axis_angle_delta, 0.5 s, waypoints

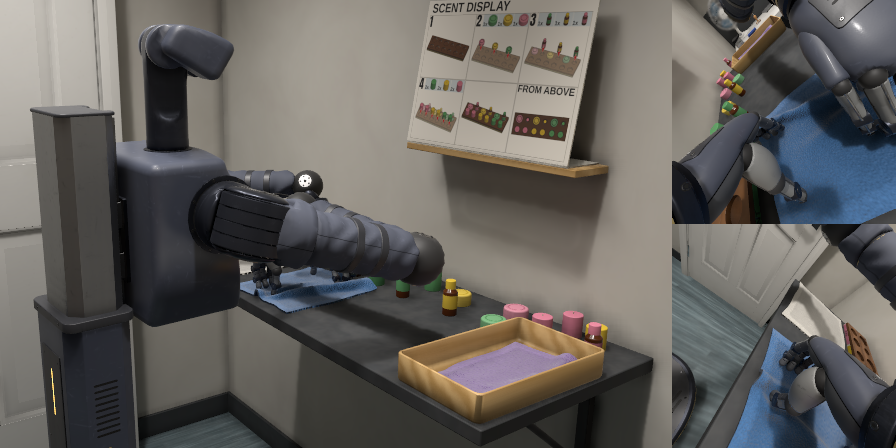R 347 142 817, 0 2 -100, 8 100 2, 41, tips 15 20 124, 21 77 125, 4 76 125, -13 78 122, -28 80 109. L 501 129 816, 0 -1 -100, 8 100 -1, 96, tips 15 9 124, 21 -102 126, 4 -102 125, -13 -102 122, -28 -100 105. Base. Camera -527 -1153 1342, 62 75 -24, 77 -63 1

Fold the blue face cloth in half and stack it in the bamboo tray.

right position: 0.0 0.0 0.4; rotation: -0.81 0.59 0.04 0.2; gripper: 5.8; thumb: 0.0 -1.2 0.0; index: 0.0 0.4 0.0; middle: 0.0 0.4 0.0; ring: 0.0 0.1 0.0; little: 0.0 0.0 0.0
left position: 0.0 0.0 0.5; rotation: 0.51 0.85 0.13 0.3; gripper: 9.2; thumb: 0.0 -0.2 0.1; index: 0.0 0.0 0.0; middle: 0.1 0.0 0.0; ring: 0.0 0.2 0.0; little: 0.0 0.1 0.1
base: 0.0 0.0 0.0
